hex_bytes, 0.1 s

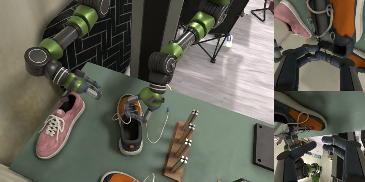R -115 619 410, 62 75 21, -58 26 77, 13, tips 0 -15 130, 12 14 130, -12 15 131. L -5 651 319, -72 57 -39, 67 44 -60, 0, tips 0 1 125, 12 -9 134, -12 -3 128. Base. Camera 790, 4 83 56, 100 -4 0

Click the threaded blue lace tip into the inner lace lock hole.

800800800800800800E618008008008008008008008008007EC7F27F7800800800FFF800800800800800800800800800800800800
